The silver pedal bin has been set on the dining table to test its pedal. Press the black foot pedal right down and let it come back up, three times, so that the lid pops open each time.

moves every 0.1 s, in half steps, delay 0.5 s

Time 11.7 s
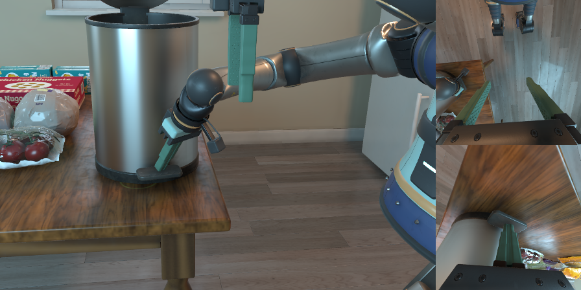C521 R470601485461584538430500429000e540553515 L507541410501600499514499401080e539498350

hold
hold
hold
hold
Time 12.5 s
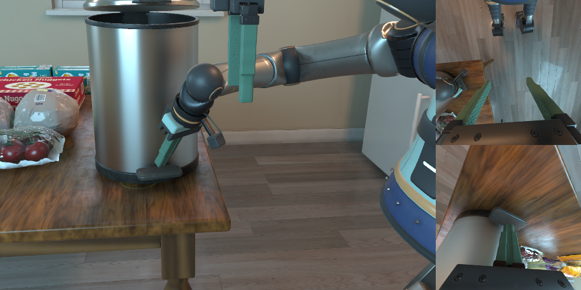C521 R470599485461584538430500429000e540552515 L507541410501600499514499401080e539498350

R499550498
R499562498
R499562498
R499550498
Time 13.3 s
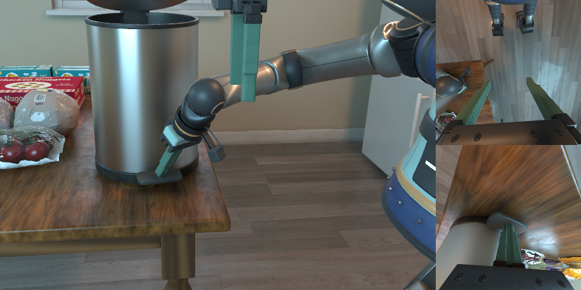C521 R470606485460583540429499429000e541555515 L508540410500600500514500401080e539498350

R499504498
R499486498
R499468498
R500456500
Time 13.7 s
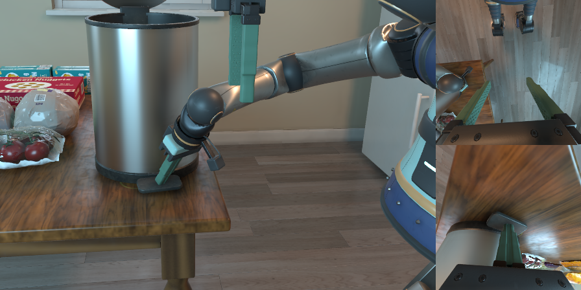C521 R470610485460583540429500429000e541556514 L508541410500600499514499401080e539498350

R500462500
R500472500
R500480500
R500488500
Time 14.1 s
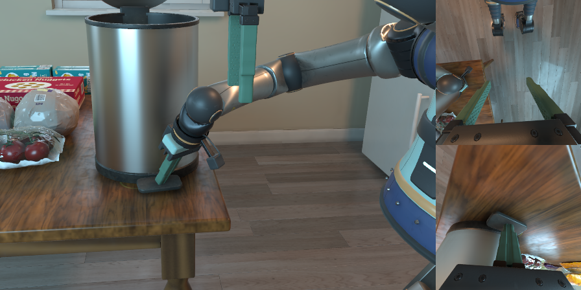C521 R470609485461584539430500429000e541555515 L507541410501600499514499401080e539498350

hold
hold
R500500500
hold
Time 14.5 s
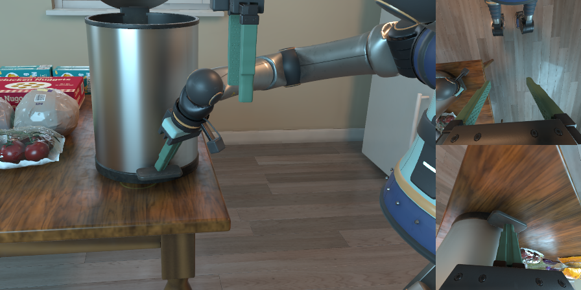C521 R470601485461584538430500429000e540552515 L507541410501600499514499401080e539498350

hold
hold
hold
hold
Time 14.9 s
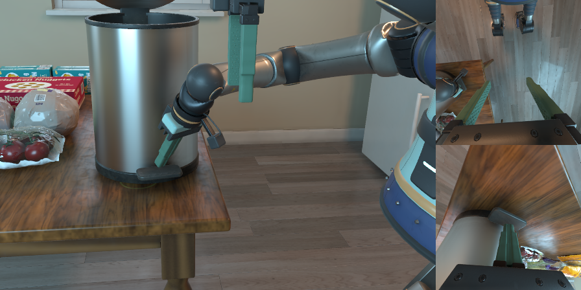C521 R470599485461584538430500429000e540552515 L507541410501600499514499401080e539498350

R500518500
R500536500
R500546500
R500550500
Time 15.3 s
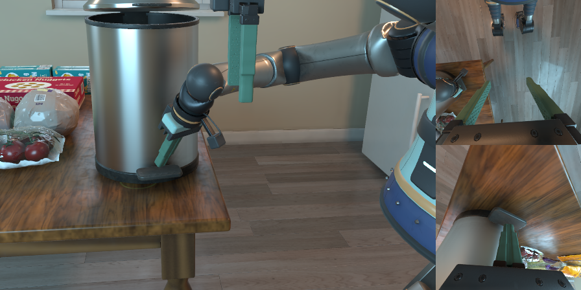C521 R470599485461584538430500429000e540552515 L507541410501600499514499401080e539498350

R500562500
R500562500
R499550498
R499536498
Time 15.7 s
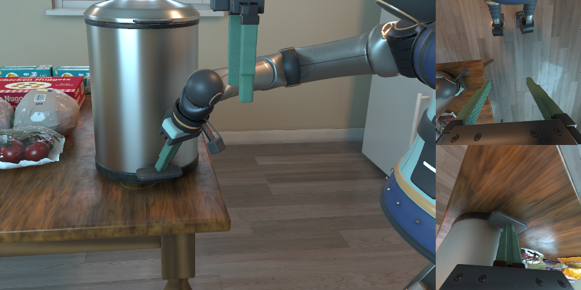C521 R470602485461584538430500429000e540553515 L507541410501600499514499401080e539498350

hold
hold
hold
R499500498
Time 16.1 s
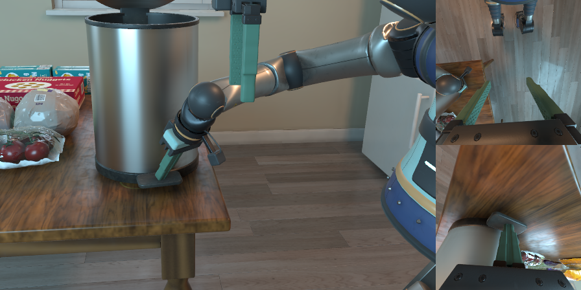C521 R470608485460583540429500429000e541555515 L508541410500600499514499401080e539498350

R499480498
R500452500
R502432499500500500540
R504428491500500500540
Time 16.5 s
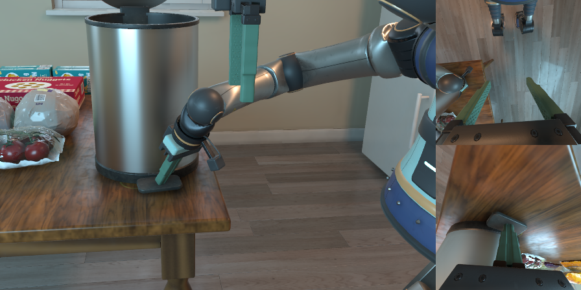C521 R470610485460583540429500429000e541556514 L508541410500600499514499401080e539498350

R506428478500500500540
R510430462500500500540
R515434450500502500540e468472476
R517442443500502500540e466462474
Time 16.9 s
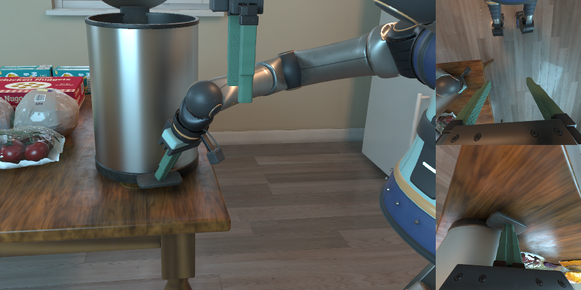C521 R470607485461584539430500429000e541554515 L507541410501600499514499401080e539498350

R519454443502500499540e464456469
R519464443500500500535e469456469
R516472448e472458468
R512482461499500498500e481468478
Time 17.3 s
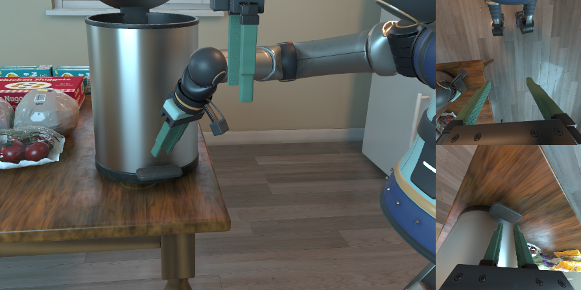C521 R472589480461584538430500429027e537549514 L507541410501600499514499401080e539498350

R509490474e486480481
R505496488e493490490
Re499498498
R500500500500500500500
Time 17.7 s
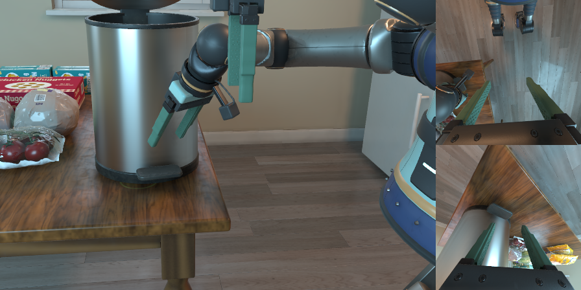C521 R476579467461584538430500429063e530540507 L507541410501600499514499401080e539498350

hold
hold
hold
hold
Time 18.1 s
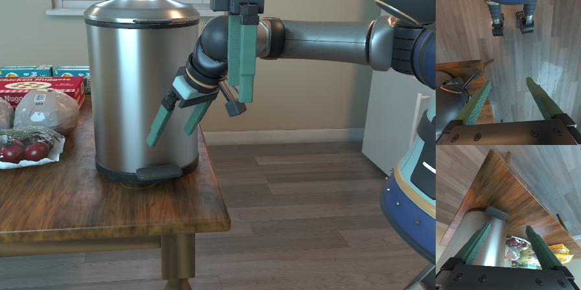C521 R478576461461584538430500429080e527535504 L507541410501600499514499401080e539499350

hold
hold
hold
hold
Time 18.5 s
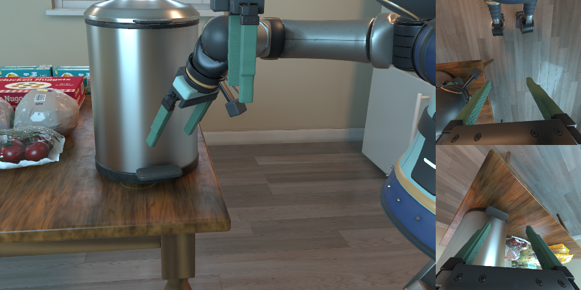C521 R478576461461584538429500429080e527535503 L507541410501600499514499401080e539498349

hold
hold
hold
hold
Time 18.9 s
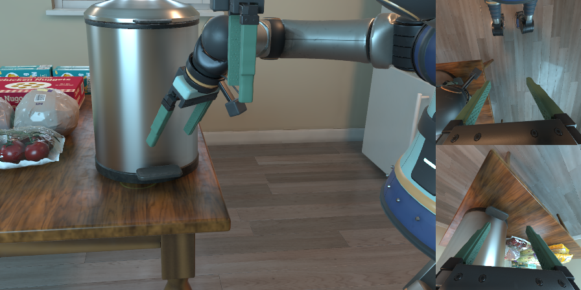C521 R478576461461584538430500429080e527535503 L507541410501600499514499401080e539498349

hold
hold
hold
hold
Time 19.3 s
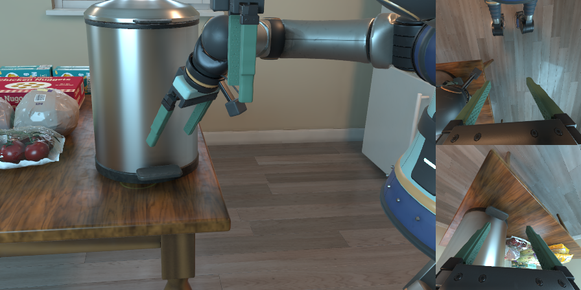C521 R478576461461584538430500429080e527535503 L507541410501600499514499401080e539498349

done
